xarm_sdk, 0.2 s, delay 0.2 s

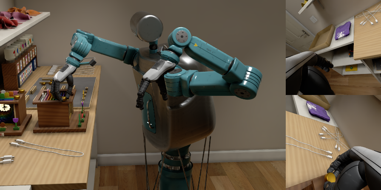R 536 43 153, -1 0 -100, 93 37 -1, 17, tips 15 32 123, 23 64 125, 6 64 124. L 296 469 246, 0 0 -100, -91 -42 0, 96, tips 15 12 123, 21 -106 124, 4 -106 125. Base. Camera 705 1598 638, -30 -91 -30, -95 31 1
right.set_servo_cartesian([536.4, 42.8, 153.0, -179.6, 0.0, 111.9])
right.set_gripper_position(147)
right.move_thumb(14.8, 32.5, 123.2)
right.move_index(23.3, 63.7, 124.6)
right.move_middle(6.2, 64.4, 124.3)
left.set_servo_cartesian([296.5, 469.2, 246.0, 179.9, 0.0, -65.0])
left.set_gripper_position(850)
left.move_thumb(15.2, 12.0, 123.1)
left.move_index(21.2, -105.7, 124.2)
left.move_middle(4.1, -106.2, 125.3)
base.move(0.0, 0.0, 0.0)

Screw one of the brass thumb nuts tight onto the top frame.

right.set_servo_cartesian([537.9, 44.2, 154.2, -179.7, -0.1, 62.4])
right.set_gripper_position(13)
right.move_thumb(16.7, 46.8, 118.7)
right.move_index(22.7, 56.9, 122.7)
right.move_middle(5.4, 56.8, 121.3)
left.set_servo_cartesian([296.7, 469.4, 245.5, 179.9, 0.0, -65.0])
base.move(0.0, -0.2, 0.0)
